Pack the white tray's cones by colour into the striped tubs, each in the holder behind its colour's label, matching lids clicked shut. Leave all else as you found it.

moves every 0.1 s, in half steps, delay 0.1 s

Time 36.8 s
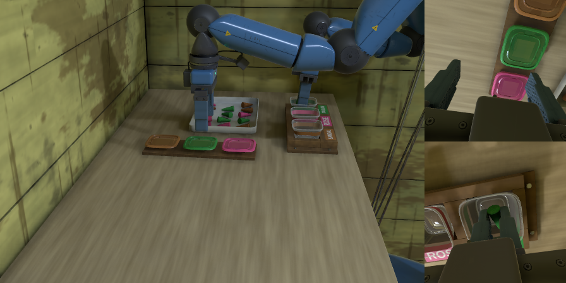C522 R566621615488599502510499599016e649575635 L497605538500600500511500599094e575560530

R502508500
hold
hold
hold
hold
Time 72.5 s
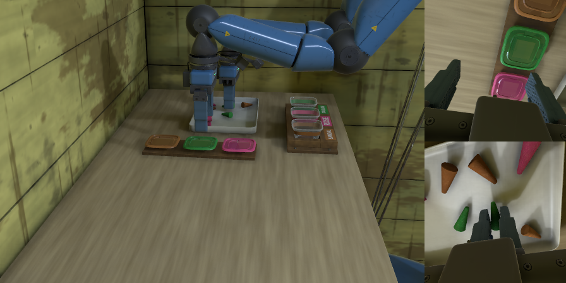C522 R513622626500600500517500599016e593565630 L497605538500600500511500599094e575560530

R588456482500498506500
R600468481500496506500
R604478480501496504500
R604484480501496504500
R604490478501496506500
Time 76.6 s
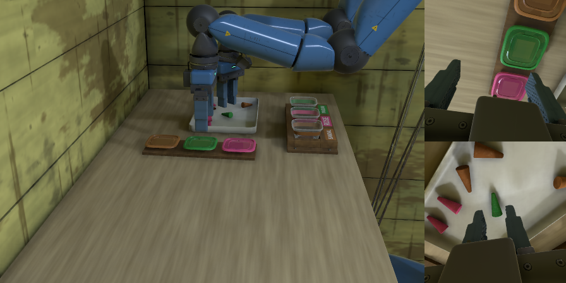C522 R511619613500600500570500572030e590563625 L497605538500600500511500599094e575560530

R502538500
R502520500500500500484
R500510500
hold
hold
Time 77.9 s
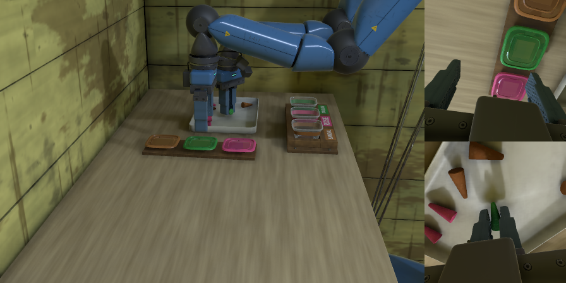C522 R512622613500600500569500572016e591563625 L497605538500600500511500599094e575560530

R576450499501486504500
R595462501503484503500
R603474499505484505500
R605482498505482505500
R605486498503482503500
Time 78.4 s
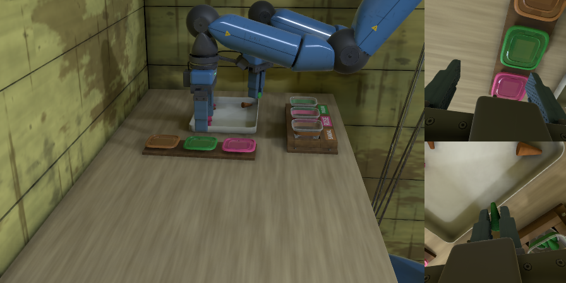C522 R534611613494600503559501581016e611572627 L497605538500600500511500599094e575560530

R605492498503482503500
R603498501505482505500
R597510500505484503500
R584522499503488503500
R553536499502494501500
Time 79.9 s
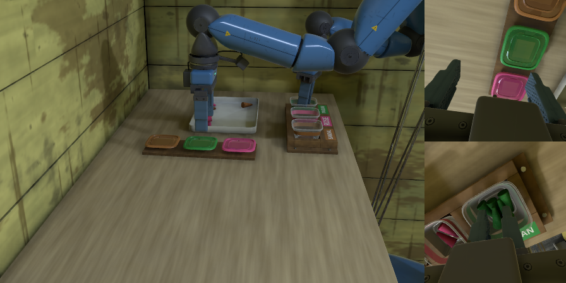C522 R567617613489599506543500590021e647576635 L497605538500600500511500599094e575560530

R455456501498506499500
R426468502497512497500
R410482504497514497500
R403494506497514497500
R402502504497516495500
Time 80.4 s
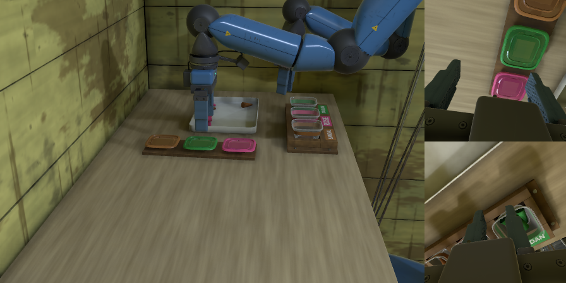C522 R549609614491600504551501586030e631576630 L497605538500600500511500599094e575560530

R402504504497516497500
R404506506497516497500
R404508504497516497500
R402510504497516497500
R402512504497516497500
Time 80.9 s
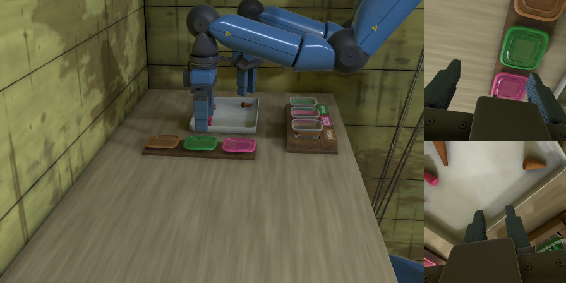C522 R522610615497600502564501577030e604570626 L497605538500600500511500599094e575560530

R404516504498516499500
R408522503498514499500
R427528504498510499500
R451530502500506500500
R477520500
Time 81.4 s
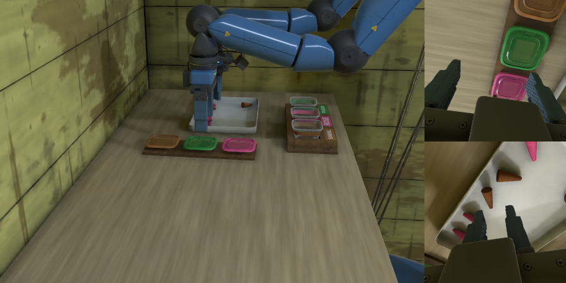C522 R498617616501600500573500568030e579555625 L497605538500600500511500599094e575560530

hold
hold
hold
R500524500
R498546500498498500500
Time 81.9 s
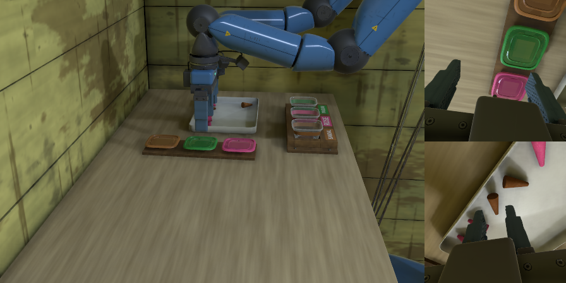C522 R497619616500600500573500568030e576552625 L497605538500600500511500599094e575560530

R500540500
R500522500500500500484
R502510500
hold
R502500500
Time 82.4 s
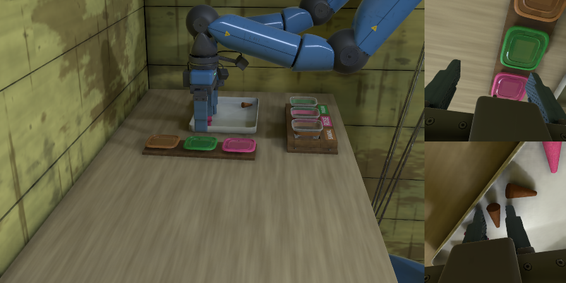C522 R497627616500600500573500569028e574550625 L497605538500600500511500599094e575560530

R500500500
hold
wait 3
R503474497
R512448491500498500500
R534446473500492500500
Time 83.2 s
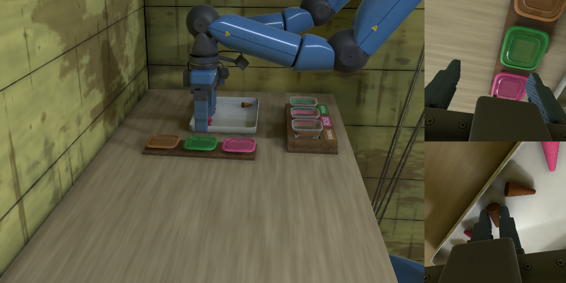C522 R497624615500600500573500568015e575551625 L497605538500600500511500599094e575560530

R559454454500486500500
R572464443500484500500
R578474439500482500500
R581482436500480500500
R581486436500480498500
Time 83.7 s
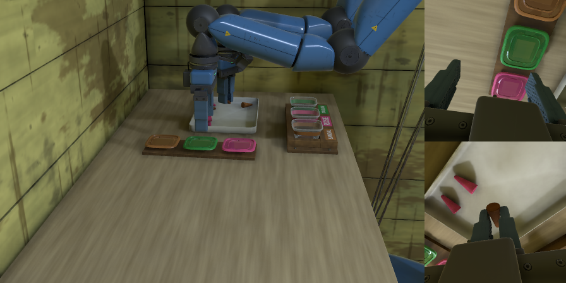C522 R512613603499600500564501577015e590562621 L497605538500600500511500599094e575560530

R581488436500480498500
R581490436500480498500
R581490436500480498500
R581490436500480500500
R579492437500480500500
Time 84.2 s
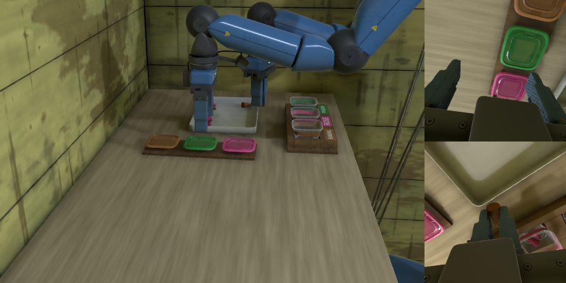C522 R535609586500600500548500588015e606569618 L497605538500600500511500599094e575560530

R579496437500480498500
R579502437500480498500
R576512440500482498500
R560530452500488498500
R542546469500494500500
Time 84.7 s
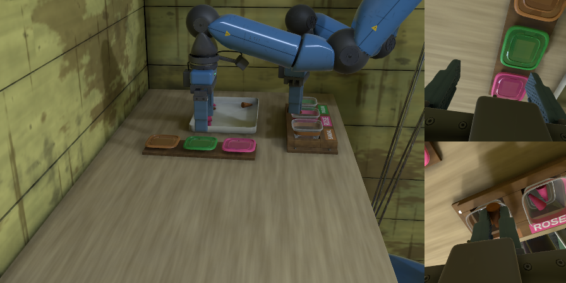C522 R556609568500600500531500595015e617573616 L497605538500600500511500599094e575560530

R519552485
R505550497498498499506
R500530500
R498508500500500500500
hold
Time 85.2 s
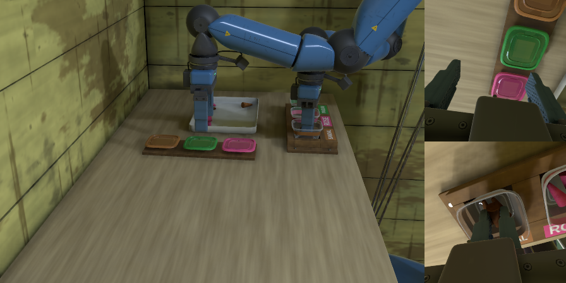C522 R562621564500600500527500596017e621574617 L497605538500600500511500599094e575560530

hold
hold
hold
R500470500
R494442501500500500509
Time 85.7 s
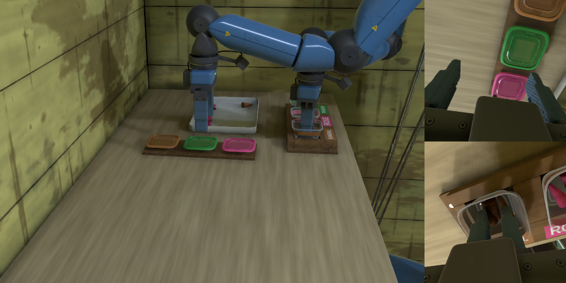C522 R562621564500600500528500596021e621574617 L497605538500600500511500599094e575560530

R472442511500500502500
R446456524500498502500
R421472532501496504500
R408488538501496506500
R403498539501496506500
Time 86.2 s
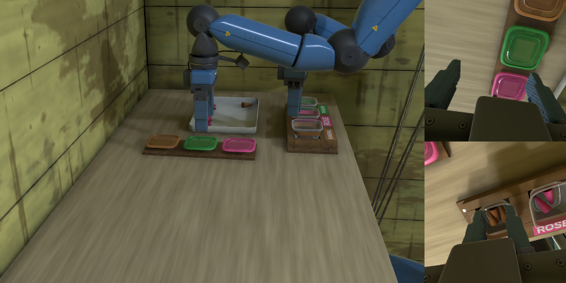C522 R551609569498600500526501597030e614571614 L497605538500600500511500599094e575560530

R403502541502494508500
R405506540502494508500
R405508538502496508500
R403510539502496508500
R403512539502494508500
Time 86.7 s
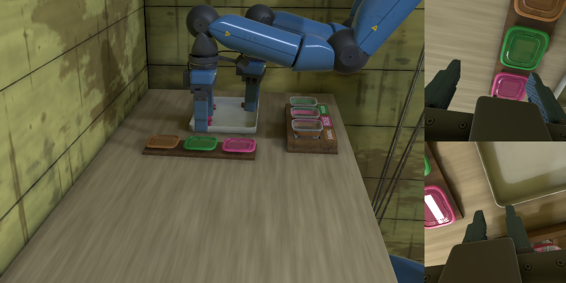C522 R524610580492600501522501598030e599566613 L497605538500600500511500599094e575560530

R405516538502494508500
R408520538501496506500
R427528531501498506500
R450530521
R475520508
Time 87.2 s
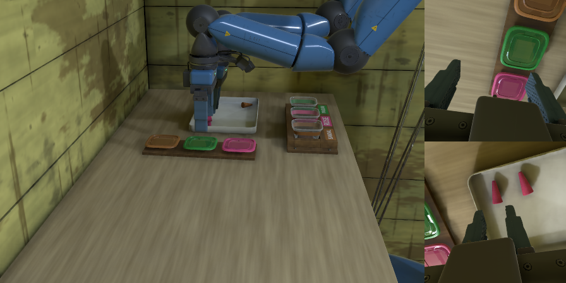C522 R498615590487599502517500598030e582555614 L497605538500600500511500599094e575560530

hold
hold
hold
hold
R500500500
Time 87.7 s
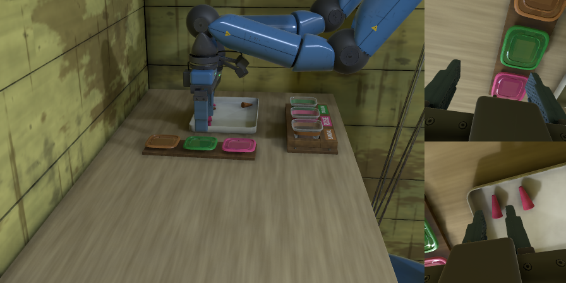C522 R495618591486599502517500598030e579553614 L497605538500600500511500599094e575560530

R500514500
R500536500
R500542500500498500500
R500530500
R500514500500500500485
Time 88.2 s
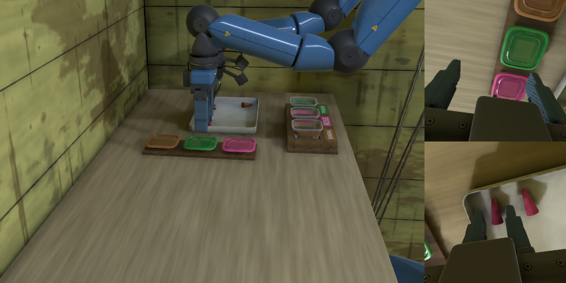C522 R495624591486599502517500599030e578552613 L497605538500600500511500599094e575560530

R502506500
hold
hold
hold
hold
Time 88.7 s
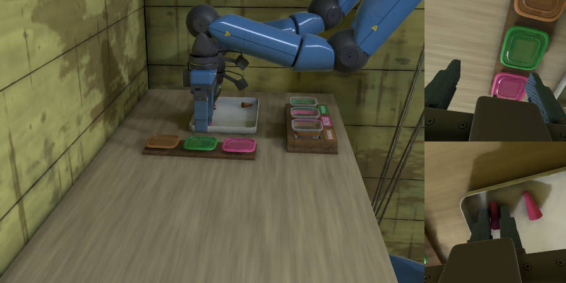C522 R495626591486599502517500599016e578552613 L497605538500600500511500599094e575560530

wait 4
R500498502
hold
hold
hold
R504474499
R514448499
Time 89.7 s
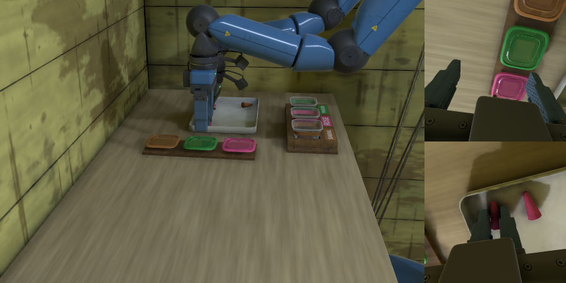C522 R495626591486599502517500599016e578552613 L497605538500600500511500599094e575560530

R543444497
R572452498500498500500
R588464498500496498500
R596474496
R600482497500498498500
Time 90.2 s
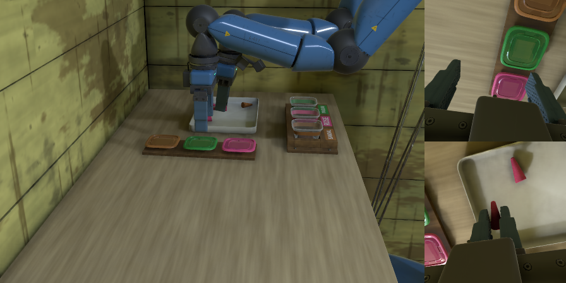C522 R509613591486599502515500599016e592563616 L497605538500600500511500599094e575560530

R600486497501496498500
R600488495
R600490497500498498500
R602492497500496498500
R602496497
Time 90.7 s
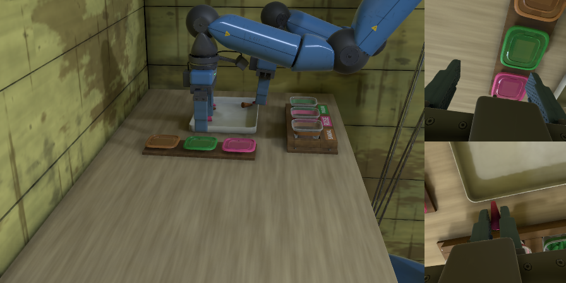C522 R536609590487599501513500599016e614573621 L497605538500600500511500599094e575560530

R600504497500498498500
R594512497500498498500
R574528498
R551546499501498498500
R527552499
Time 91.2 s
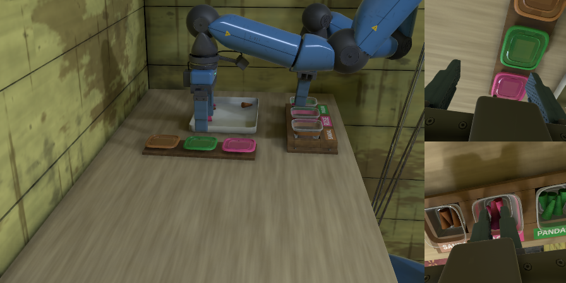C522 R562611589487599501510500599016e634576630 L497605538500600500511500599094e575560530

R508548500500500500505
R500528500
hold
hold
hold
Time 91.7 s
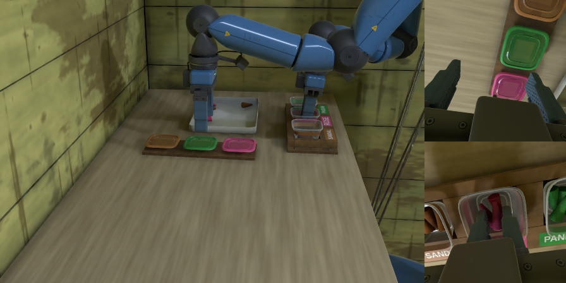C522 R565621589488599501510500600021e638576632 L497605538500600500511500599094e575560530

hold
R498468500
R493440506500498500509
R476444529501488498500
R460460553503478495500
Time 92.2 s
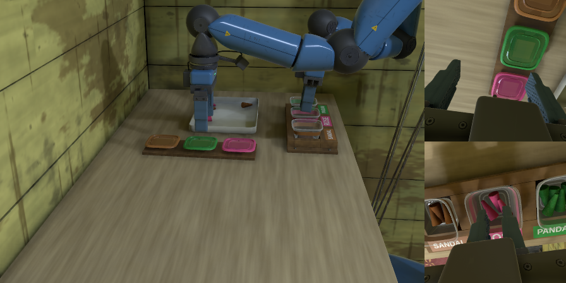C522 R564613591488599501508500600022e636576631 L497605538500600500511500599094e575560530

R445478569502470493500
R439494577502466493500
R436502580502464493500
R436508580503462495500
R436512580503462495500
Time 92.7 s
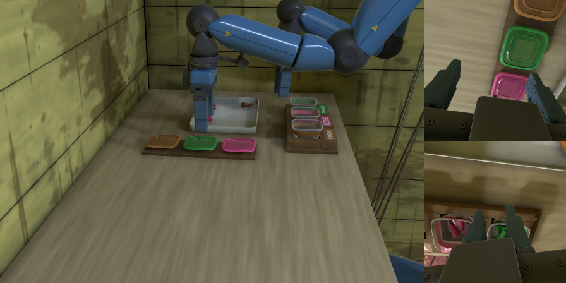C522 R548609611494600500477499597030e626576629 L497605538500600500511500599094e575560530

R438514580502464493500
R438516580502464493500
R439522575501466496500
R450532562501474498500
R464534544501484498500
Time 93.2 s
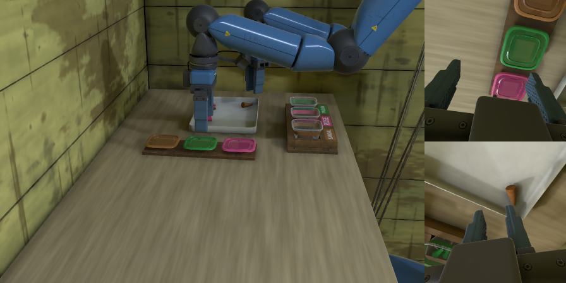C522 R530614632500600499446501584030e610572632 L497605538500600500511500599094e575560530

R481522523502492500500
hold
hold
hold
hold
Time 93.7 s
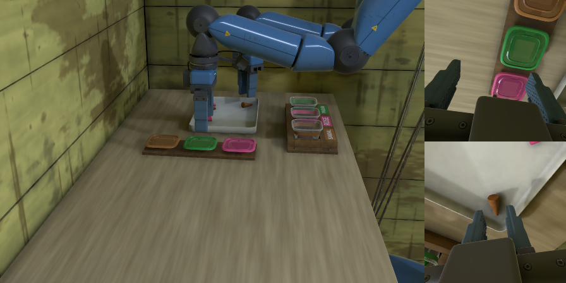C522 R527618636500600500442500581030e606571633 L497605538500600500511500599094e575560530

hold
R500526500
R500546498500502500500
R501540498
R500522500500500500484
R500510500
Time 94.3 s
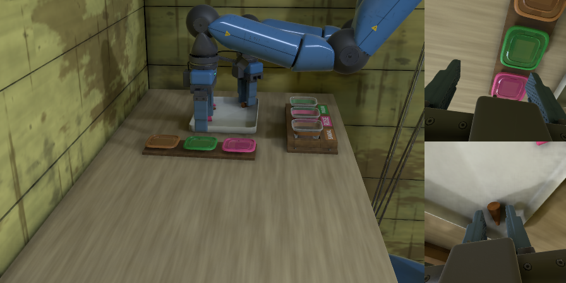C522 R527625636500600500442500582030e606571633 L497605538500600500511500599094e575560530

R500504500
hold
hold
hold
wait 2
R503472495
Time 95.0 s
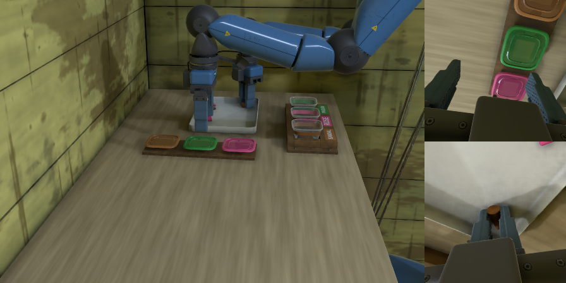C522 R527627636500600500442500582016e606571633 L497605538500600500511500599094e575560530

R508446483500502500500
R522444455500506500500
R534454430500510500500
R542466413500514500500
R545476408500516500500
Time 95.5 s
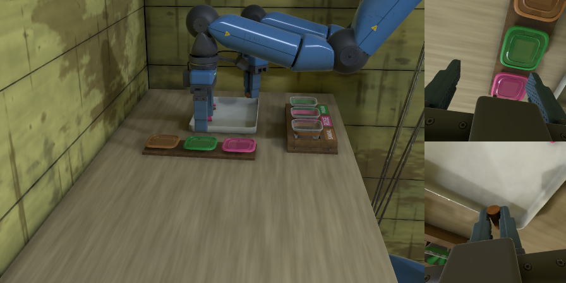C522 R531616627500600500446500584016e610572631 L497605538500600500511500599094e575560530

R546482406498514500500
R546486404498514500500
R546490406498516499500
R544490406498516500500
R546492404498514500500
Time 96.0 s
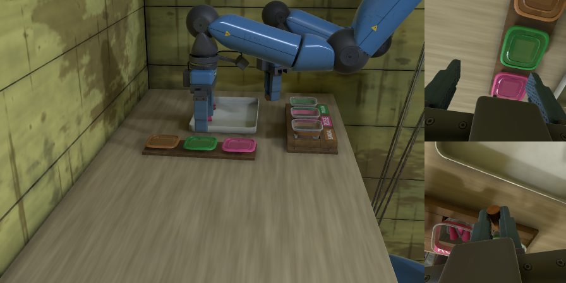C522 R544611601499600500459500591016e617574625 L497605538500600500511500599094e575560530

R546494404498514499500
R546498404500514498500
R546506404500514498500
R541518416500512498500
R532532432500508498500
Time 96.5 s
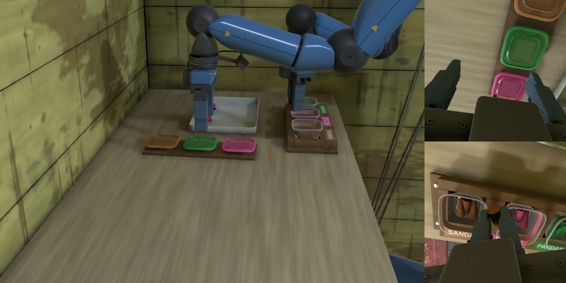C522 R557610575499600500472500596016e620574619 L497605538500600500511500599094e575560530

R517544461
R505546486498502500505
R502530500
hold
R500500500
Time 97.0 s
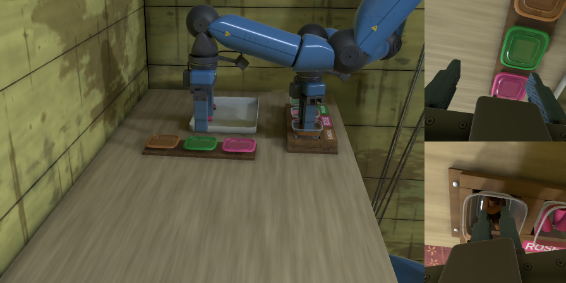C522 R561620565500600500476500597016e621574617 L497605538500600500511500599094e575560530

hold
hold
hold
R496470501
R489444507500500500509
